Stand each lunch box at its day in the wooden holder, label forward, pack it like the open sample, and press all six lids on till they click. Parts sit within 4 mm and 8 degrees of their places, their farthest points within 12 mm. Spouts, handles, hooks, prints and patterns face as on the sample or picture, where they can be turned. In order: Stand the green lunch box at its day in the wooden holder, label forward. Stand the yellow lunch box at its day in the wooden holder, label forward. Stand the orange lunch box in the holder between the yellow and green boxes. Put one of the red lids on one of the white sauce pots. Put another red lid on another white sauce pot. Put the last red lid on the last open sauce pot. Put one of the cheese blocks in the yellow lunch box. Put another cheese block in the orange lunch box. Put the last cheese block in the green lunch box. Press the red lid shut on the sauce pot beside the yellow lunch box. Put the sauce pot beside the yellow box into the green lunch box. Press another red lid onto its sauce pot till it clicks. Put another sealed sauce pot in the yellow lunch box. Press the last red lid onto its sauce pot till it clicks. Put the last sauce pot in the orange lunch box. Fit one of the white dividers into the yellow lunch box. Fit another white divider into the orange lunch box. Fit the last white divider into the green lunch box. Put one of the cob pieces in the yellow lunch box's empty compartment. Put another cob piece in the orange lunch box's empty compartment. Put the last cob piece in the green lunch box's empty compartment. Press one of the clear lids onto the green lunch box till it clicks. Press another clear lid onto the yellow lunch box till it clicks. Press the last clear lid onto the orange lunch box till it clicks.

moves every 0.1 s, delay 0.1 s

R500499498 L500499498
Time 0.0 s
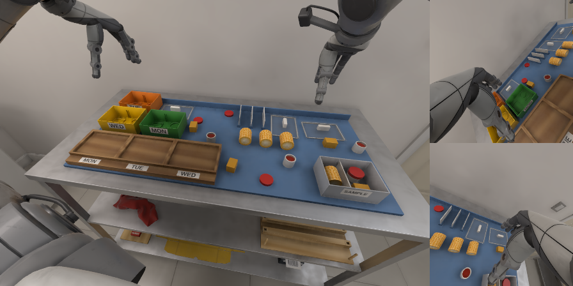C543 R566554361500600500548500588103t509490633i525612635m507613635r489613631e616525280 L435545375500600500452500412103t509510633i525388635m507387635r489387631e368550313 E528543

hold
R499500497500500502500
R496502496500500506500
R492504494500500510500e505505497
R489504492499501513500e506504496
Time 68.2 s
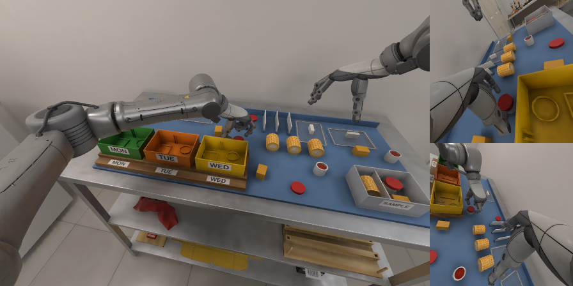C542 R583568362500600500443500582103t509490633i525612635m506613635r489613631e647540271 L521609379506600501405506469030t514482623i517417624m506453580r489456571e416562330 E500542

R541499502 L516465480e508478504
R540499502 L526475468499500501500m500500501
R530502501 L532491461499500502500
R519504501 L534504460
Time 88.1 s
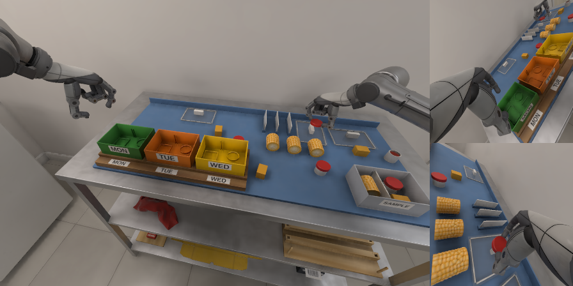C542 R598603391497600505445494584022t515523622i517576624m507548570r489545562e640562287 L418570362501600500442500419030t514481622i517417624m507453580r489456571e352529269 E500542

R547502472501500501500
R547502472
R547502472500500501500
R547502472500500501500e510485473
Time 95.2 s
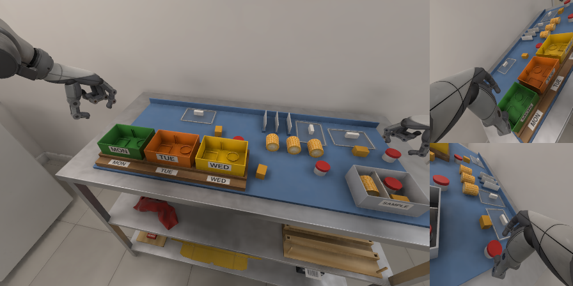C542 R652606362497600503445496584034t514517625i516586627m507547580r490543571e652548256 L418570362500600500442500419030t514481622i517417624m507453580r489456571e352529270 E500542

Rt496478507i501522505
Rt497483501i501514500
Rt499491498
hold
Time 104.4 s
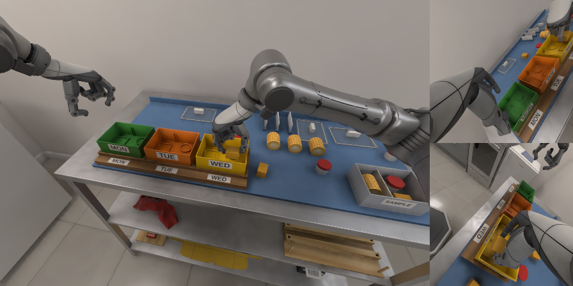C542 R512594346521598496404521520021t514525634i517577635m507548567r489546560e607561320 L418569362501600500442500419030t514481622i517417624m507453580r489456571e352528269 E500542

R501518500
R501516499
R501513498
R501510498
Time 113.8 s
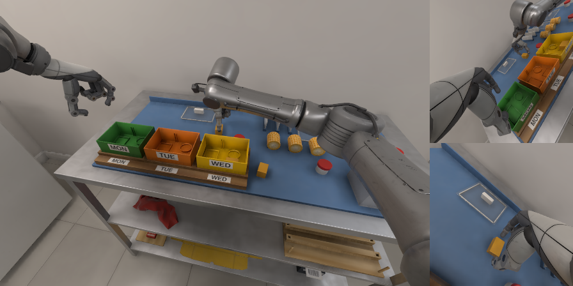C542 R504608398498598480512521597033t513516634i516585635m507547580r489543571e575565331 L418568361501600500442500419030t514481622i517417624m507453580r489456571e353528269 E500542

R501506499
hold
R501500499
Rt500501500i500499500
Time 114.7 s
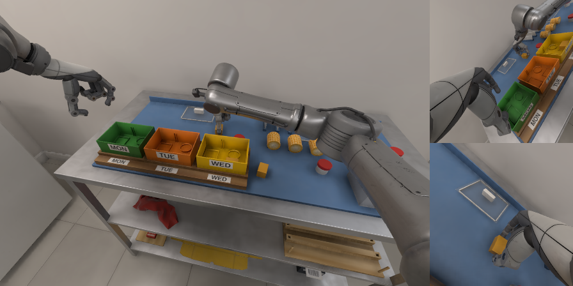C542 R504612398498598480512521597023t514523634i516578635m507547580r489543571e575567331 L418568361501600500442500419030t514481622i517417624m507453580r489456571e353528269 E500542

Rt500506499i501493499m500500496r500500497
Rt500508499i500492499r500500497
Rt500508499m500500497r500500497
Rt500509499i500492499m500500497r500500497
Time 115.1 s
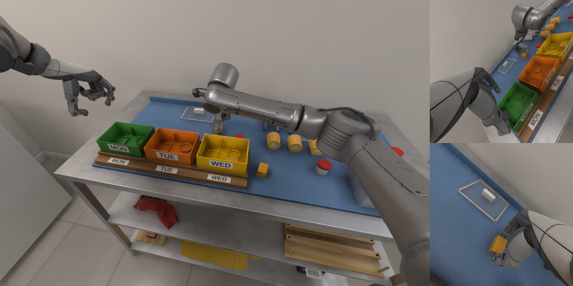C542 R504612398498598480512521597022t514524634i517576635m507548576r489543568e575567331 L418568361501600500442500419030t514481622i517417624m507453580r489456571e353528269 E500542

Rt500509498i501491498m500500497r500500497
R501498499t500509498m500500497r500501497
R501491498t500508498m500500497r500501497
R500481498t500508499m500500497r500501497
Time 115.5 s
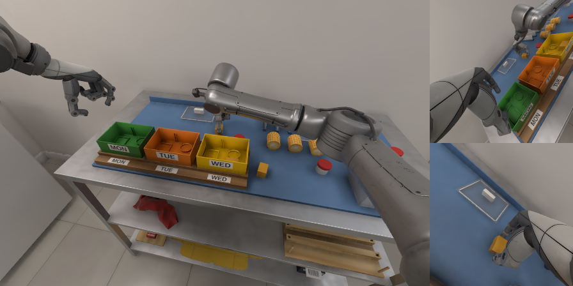C542 R504612398498598480512521597021t514525634i516576635m507548573r489544564e575567331 L418568361501600500442500419030t514481622i517417624m507453580r489456571e353528269 E500542

R498469495t500508499m500500497
R495462491500499500500t500509499m500501497r500501498
R492466487500494500500t500509499
R490474486500488500500t500509499r499502499e499485502
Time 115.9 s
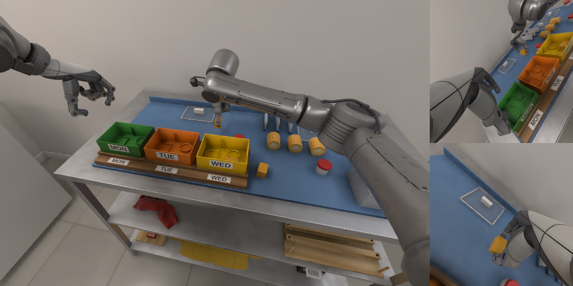C542 R503600396498598480511520597021t514524634i516576635m507548569r489545561e575561331 L418568361501600500442500419030t514481622i517417624m507453580r489456571e353528269 E500542

R490483486500484500500t500509498e503489500
R491488486500482500500t500509498
R490492484499481500500t500509498
R488494482499481500500t500508499
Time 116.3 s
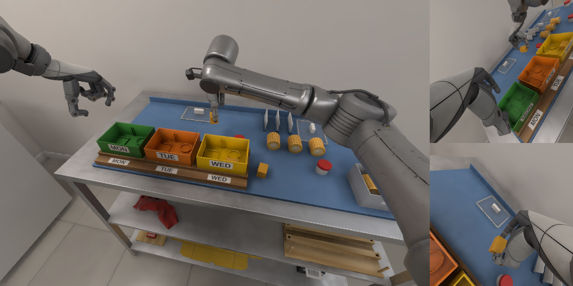C542 R498592390502598480490520597021t514525634i516576635m507549568r488547560e577557332 L418569361501600500442500419030t514481622i517417624m507453580r489456571e353528269 E500542

R486495480500481500500t500508499
R486495480500480501500t500508498
R485495479499480501500t500509498
R486496479499481500500t499509498
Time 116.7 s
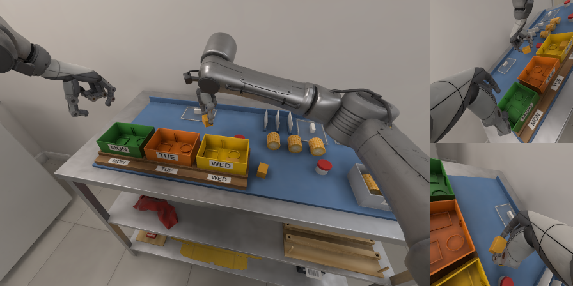C542 R492590383508598482462520590021t514524634i516576635m507549568r488547560e577557332 L418569361501600500442500419030t514481622i517417624m507453580r489456571e353528269 E500542

R486496479500481500500t499508499
R485496479500481501500t499508499
R486495480500481501500t499509499
R486495479499481500500t499509498i501492499
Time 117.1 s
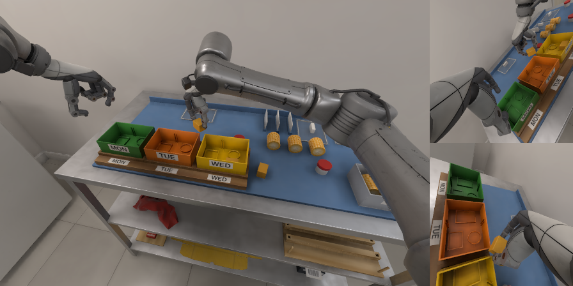C542 R486589374513598485437520575021t514524634i516576635m507549568r488547560e576557332 L418569361501600500442500419030t514481622i517417624m507453580r489456571e353528269 E500542

R486496479499481500500t499509498
R486496479500481500500t499508498
R486495479500481500500t499508498i501491498
R487495479500481500500t499508498
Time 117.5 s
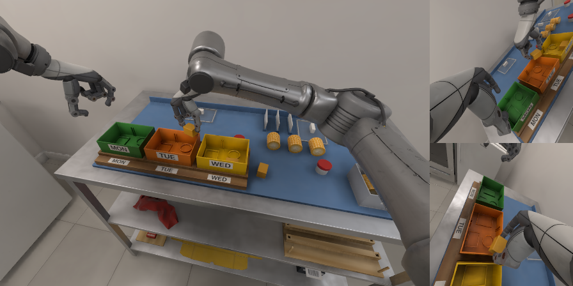C542 R480588366518598489418521554021t514525634i516576636m507549568r488547560e573556332 L418569361501600500442500419030t514481622i517417624m507453580r489456571e353528269 E500542

R488496482499482500500t499508498
R490498484499483501500t499508499
R492501487500486501500t499508499
R494504489500490500500t499509499
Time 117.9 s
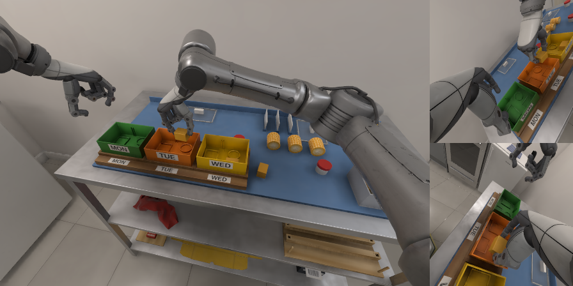C542 R474586358520598494407521530021t514524634i516576635m507549568r488547560e569556333 L418569361501600500442500419030t514481622i517417624m507453580r489456571e353528269 E500542

R496508491499495500500t499509498
R497511494t499509498
R499507497t499509498e499502500
Rt499508498
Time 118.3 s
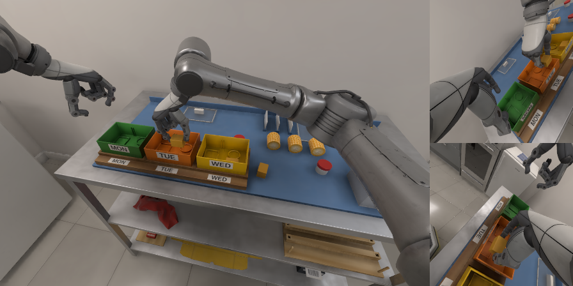C542 R471590355520598495404521520021t514525634i516576635m507549568r488547560e568558333 L418569361501600500442500419030t514481622i517417624m507453580r489456571e353528269 E500542

R501499499t499508498
Rt499508499
Rt499508499
Rt498509499
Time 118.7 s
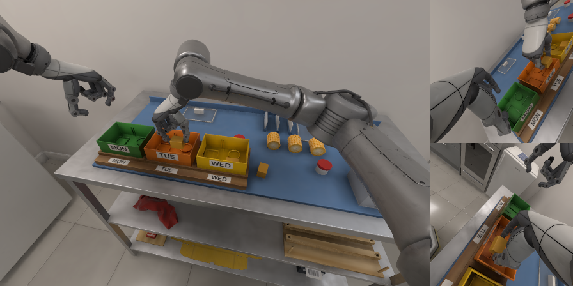C542 R471590355520598495404521521021t514524634i516576635m507549568r488547560e568557333 L418568361501600500442500419030t514481622i517417624m507453580r489456571e353528269 E500542

Rt499509498
Rt498509498
R501500499t498509498
R502506499501499500500t498508498
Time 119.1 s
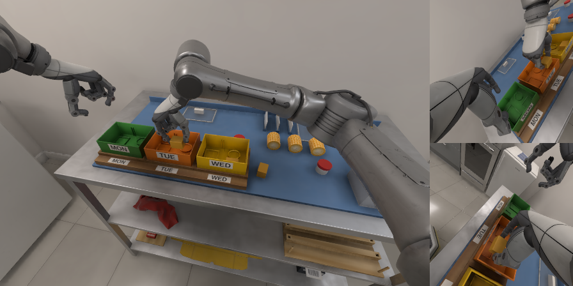C542 R471590355520598495404521521021t514524634i516576635m507549568r488547560e568557333 L418568361501600500442500419030t514481622i517417624m507453580r489456571e353528269 E500542

R502513500t498508498
R502518500t498508499
R501520499t498509499
R501518498t498509499
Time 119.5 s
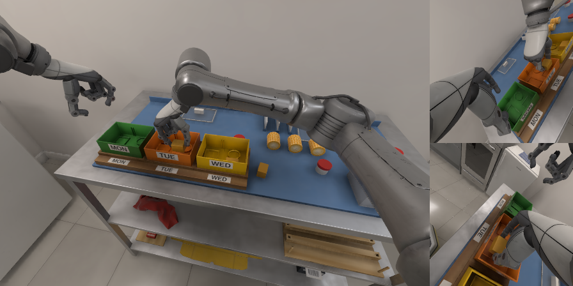C542 R471596355521598496404521520021t514524634i516576635m507549568r488547560e569561333 L418568361501600500442500419030t514481622i517417624m507453580r489456571e353528269 E500542

R501515499t498509498
R501513499t498509498
R501510499t498509498
R501507499t498508498
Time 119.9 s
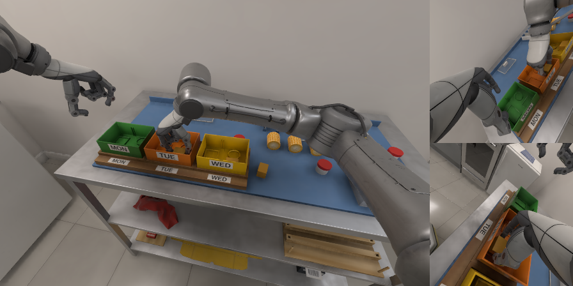C542 R471603355521598496404521520021t514524634i516576635m507549568r488547560e569565332 L418568361501600500442500419030t514481622i517417624m507453580r489456571e353528269 E500542

R501505499t498508498
Rt498509498
Rt498509499
Rt498509499
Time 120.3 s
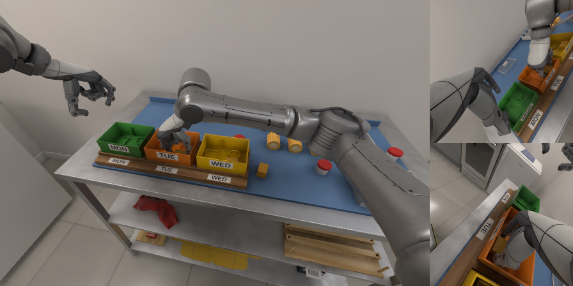C542 R471605355520598496404521520022t514524634i516575635m507549568r488547560e569567332 L418568361501600500442500419030t514481622i517417624m507453580r489456571e353528269 E500542

Rt498510498
Rt498510498
Rt498510498
Rt498509498
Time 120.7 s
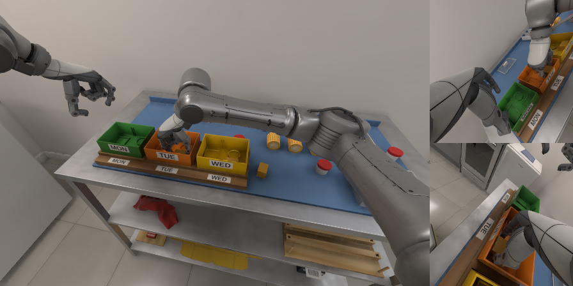C542 R471605355520598496404520520022t514524634i516575635m507549568r488547560e569567332 L418568362501600500442500419030t514481622i517417624m507453580r489456571e353528270 E500542

Rt498509498
R501499499500500500500t498509498
Rt498509498
Rt498509498
Rt498509499
Rt497509499
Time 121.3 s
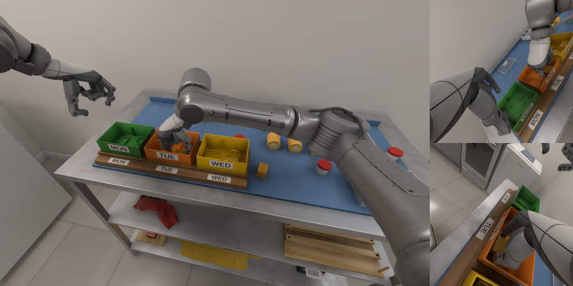C542 R471605355520598496404520520021t514524634i516575635m507549568r488547560e569567332 L418568361501600500442500419030t514481622i517417624m507453580r489456571e353528269 E500542

Rt498506499i501495499
Rt499501500i500499500
Rt500500499i500501500
Rt500499500
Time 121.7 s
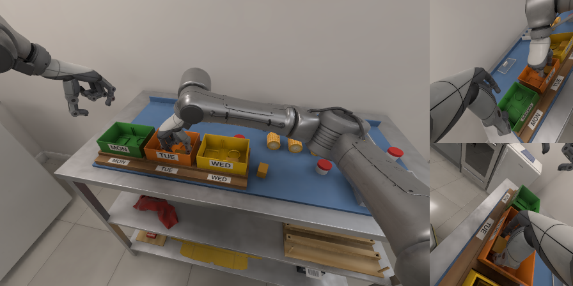C542 R471605355520598496404521520023t514523634i516577635m507549568r488547560e569567332 L418568361501600500442500419030t514481622i517417624m507453580r489456571e353528269 E500542

hold
Rt500499500i500501500
Rt500498500i500502500
hold
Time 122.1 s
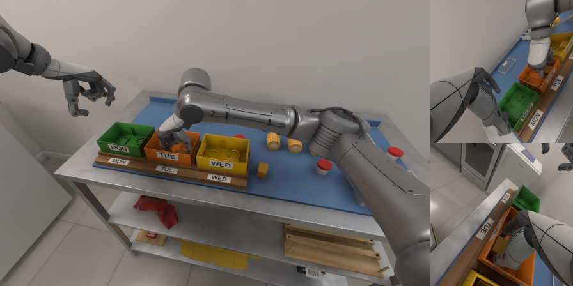C542 R471605355520598496404521520025t514522634i516578635m507549568r488547560e569567332 L418568361501600500442500419030t514481622i517417624m507453580r489456571e353528269 E500542

hold
Rt500498499
hold
hold
hold
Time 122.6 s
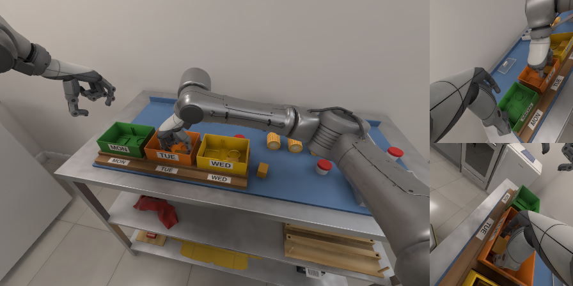C542 R471605355520598496404521520026t514522633i516579635m507549568r488547560e569567332 L418568361501600500442500419030t514481622i517417624m507453580r489456571e353528269 E500542

hold
Rt499497501 Lt499501502i499498503
Lt498507507i498490508
Lt496517511i499480510
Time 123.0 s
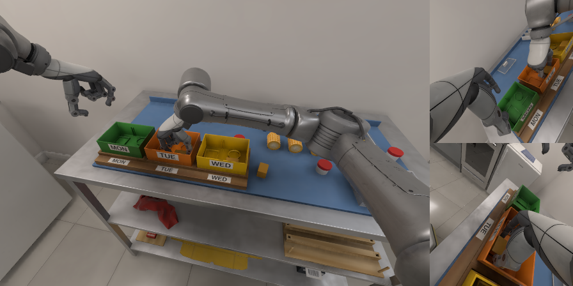C542 R471605355520598496404521520027t514521634i516579635m507549568r488547560e569567332 L418568361501600500442500419032t514483624i516415626m507453580r489456571e353528269 E500542

Lt496522509i501478507
Lt497519503i502483502
hold
Lt499505499
